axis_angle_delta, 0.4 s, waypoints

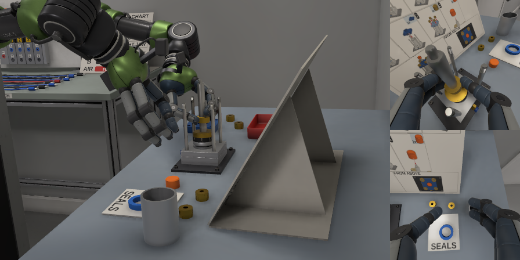R 557 -283 160, 52 -3 -85, 4 -100 6, 45, tips 0 -31 144, 12 32 146, -12 32 146. L 535 -2 106, 61 -54 -58, -76 -61 -22, 16, tips 0 17 143, 12 -11 144, -12 -22 146. Base. Camera 836 -1016 387, -29 92 -28, 96 28 -5

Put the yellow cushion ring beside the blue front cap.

right position: -0.5 3.7 3.5; rotation: -0.11 -0.92 0.36 19.4; gripper: 5.4; thumb: 0.0 -0.5 0.1; index: 0.0 0.3 0.0; middle: 0.0 0.3 0.0
left position: -0.1 0.0 8.2; rotation: -0.28 -0.95 -0.15 0.1; gripper: 0.6; thumb: 0.0 0.0 0.1; index: 0.0 -0.3 0.1; middle: 0.0 0.9 -0.2
base: 0.0 0.0 0.0
